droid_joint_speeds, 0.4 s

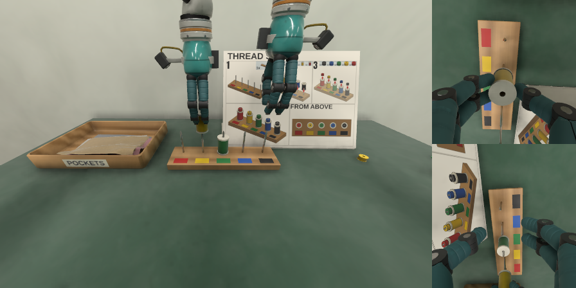R joints 90 41 -69 79 89 -91 -126, 531 -100 164, 1 1 -100, -100 -5 -1, 44, tips 0 -31 146, 12 30 147, -12 30 147. L joints 101 35 -90 73 -78 76 59, 532 58 131, 0 -1 -100, 100 4 0, 22, tips 0 20 146, 12 -20 147, -12 -19 146. Torso joints 481. Base. Head 3 32. Camera 198 5 258, 85 5 -53, 5 -100 0

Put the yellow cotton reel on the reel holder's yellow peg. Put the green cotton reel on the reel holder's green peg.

[0.00, 0.00, 0.00, 0.00, 0.00, 0.00, 0.00, 0.65, 0.000, 0.000, 0.000, 0.000, 0.000, 0.000, 0.000, 0.000, 0.000, -0.03, -0.02, -0.01, -0.01, -0.02, -0.03, 0.00, 0.94, 0.000, 0.000, 0.000, 0.000, 0.000, -0.003, 0.000, -0.003, 0.004, 0.000, 0.000, 0.000, 0.000, 0.00, 0.00]
